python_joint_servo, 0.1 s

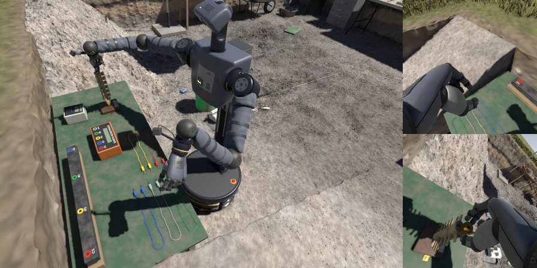R joints 62 74 -53 73 43 -104 98, 456 -683 1056, -1 0 -100, -32 -95 0, 30, tips 16 24 124, 23 69 126, 6 69 125, -10 40 62, -22 39 57. L joints 41 27 -8 110 9 -108 77, 609 331 1127, 44 -26 -86, -46 -89 3, 8, tips 15 -30 124, 16 -63 125, 6 -44 74, -10 -40 66, -21 -39 60. Torso joints 760. Base. Camera 783 726 1831, -46 -51 -72, -77 64 4
right.servo_j([1.075, 1.293, -0.934, 1.273, 0.758, -1.817, 1.708])
right.gripper.move(0.030)
right.move_thumb(0.016, 0.024, 0.124)
right.move_index(0.023, 0.069, 0.126)
right.move_middle(0.006, 0.069, 0.125)
right.move_ring(-0.010, 0.040, 0.062)
right.move_little(-0.022, 0.039, 0.057)
left.servo_j([0.720, 0.479, -0.148, 1.925, 0.151, -1.889, 1.351])
left.gripper.move(0.008)
left.move_thumb(0.015, -0.030, 0.124)
left.move_index(0.016, -0.063, 0.125)
left.move_middle(0.006, -0.044, 0.074)
left.move_ring(-0.010, -0.040, 0.066)
left.move_little(-0.021, -0.039, 0.060)
torso.move(0.760)
base.move(0.000, 0.000, 0.000)

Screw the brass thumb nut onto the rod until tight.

right.servo_j([0.966, 1.473, -0.928, 1.459, 0.878, -1.491, 1.403])
right.gripper.move(0.029)
right.move_thumb(0.015, 0.025, 0.124)
right.move_ring(-0.010, 0.039, 0.064)
right.move_little(-0.021, 0.039, 0.058)
left.servo_j([0.720, 0.479, -0.148, 1.924, 0.150, -1.888, 1.351])
left.move_thumb(0.015, -0.031, 0.124)
left.move_index(0.015, -0.063, 0.125)
left.move_ring(-0.010, -0.041, 0.066)
left.move_little(-0.021, -0.039, 0.059)
